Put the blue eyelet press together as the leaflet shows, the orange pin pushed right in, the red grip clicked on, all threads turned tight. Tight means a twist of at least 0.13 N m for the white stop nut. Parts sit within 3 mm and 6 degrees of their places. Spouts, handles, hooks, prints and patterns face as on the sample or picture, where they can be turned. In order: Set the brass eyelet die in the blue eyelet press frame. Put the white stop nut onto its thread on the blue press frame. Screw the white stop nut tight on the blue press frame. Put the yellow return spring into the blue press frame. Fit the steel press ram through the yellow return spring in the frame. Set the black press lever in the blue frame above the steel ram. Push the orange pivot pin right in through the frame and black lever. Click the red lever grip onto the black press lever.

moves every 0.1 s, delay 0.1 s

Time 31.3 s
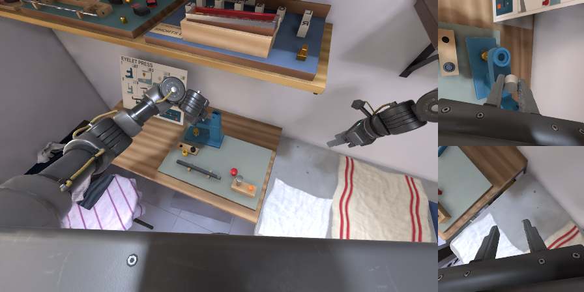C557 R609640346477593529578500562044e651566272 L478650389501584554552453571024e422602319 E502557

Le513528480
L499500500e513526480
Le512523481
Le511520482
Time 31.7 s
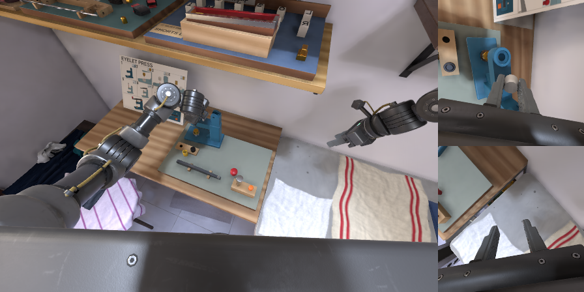C557 R609640346477593529578500562044e651566272 L477651389501584554552453571024e427612312 E502557

hold
hold
hold
hold
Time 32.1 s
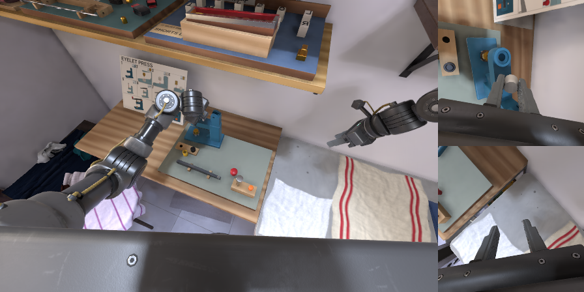C557 R609640346477593529578500562044e651566272 L478650389501584555552453571024e430617307 E502557

L500500501495498499500
L500501501490496499500
L502502501485494499500
L503503501483493499500
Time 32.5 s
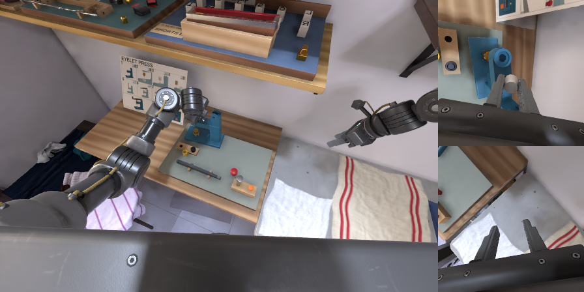C557 R609640346477593529578500562044e651566272 L478651390501587550550456575024e434617308 E502557

L504503500482492498500
L503502500482492498500
L502502499482492499500
L502501500482493499500
